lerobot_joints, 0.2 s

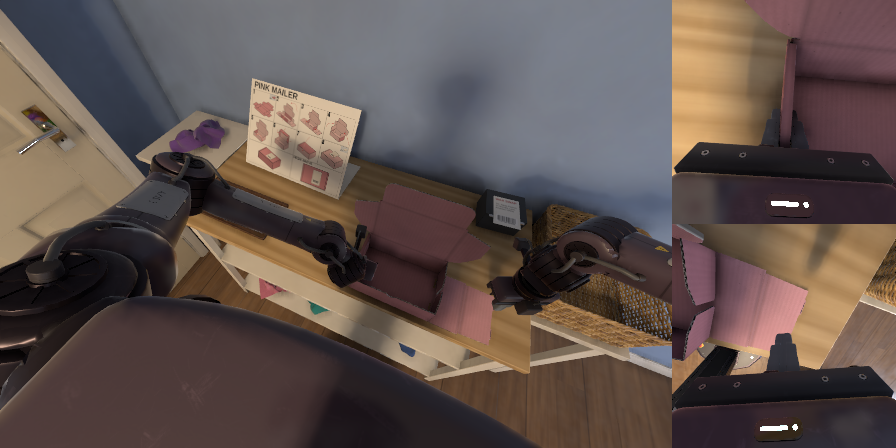R joints 90 49 -116 101 -66 -6 117, 449 -247 89, 1 -3 -100, 40 -91 3, 0. L joints 61 40 -106 108 -34 -58 133, 449 108 26, 55 0 -83, 0 -100 0, 9. Torso joints 801. Base. Camera 116 30 701, 52 24 -82, 42 -91 0
{"right_j1.pos": 90.3, "right_j2.pos": 48.6, "right_j3.pos": -115.5, "right_j4.pos": 100.9, "right_j5.pos": -66.0, "right_j6.pos": -5.8, "right_j7.pos": 117.5, "right_grip.pos": 0, "left_j1.pos": 61.1, "left_j2.pos": 39.9, "left_j3.pos": -105.6, "left_j4.pos": 107.7, "left_j5.pos": -34.4, "left_j6.pos": -58.5, "left_j7.pos": 132.6, "left_grip.pos": 9, "t1.pos": 801.0, "forward.pos": 0.0, "left.pos": 0.0, "turn_left.pos": 0.0}

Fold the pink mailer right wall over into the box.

{"right_j1.pos": 86.9, "right_j2.pos": 49.7, "right_j3.pos": -113.8, "right_j4.pos": 96.7, "right_j5.pos": -65.7, "right_j6.pos": -6.8, "right_j7.pos": 129.3, "right_grip.pos": 0, "left_j1.pos": 62.1, "left_j2.pos": 38.8, "left_j3.pos": -110.2, "left_j4.pos": 106.0, "left_j5.pos": -26.9, "left_j6.pos": -58.5, "left_j7.pos": 129.3, "left_grip.pos": 8, "t1.pos": 799.8, "forward.pos": 0.1, "left.pos": 0.0, "turn_left.pos": 0.0}
